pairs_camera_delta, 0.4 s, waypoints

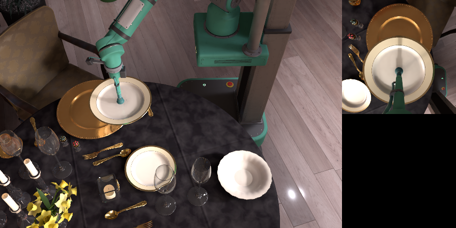R -214 -55 1549, 1 59 81, -2 -81 59, 0. Camera 1307, 0 -59 -81

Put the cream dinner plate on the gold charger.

position x=-96 y=-3 z=+25 rotation rx=-0.1 ry=-0.4 rz=+0.3
